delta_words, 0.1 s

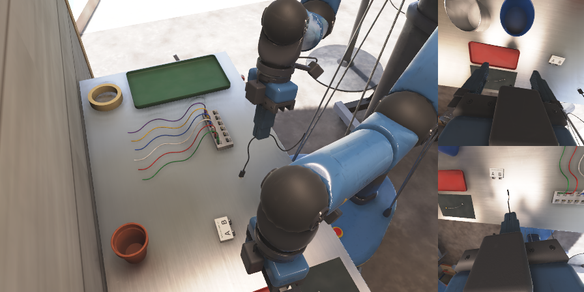R 85 536 495, -11 97 -23, -50 15 85, 1. L 72 569 207, -5 100 -5, -31 3 95, 92. Camera 729, 0 76 65, 100 0 0

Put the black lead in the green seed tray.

R left 22 up 10 away 40 tipnear 3 cw 1 tipleft 3 close 1 L up 1 away 1 tipaway 0
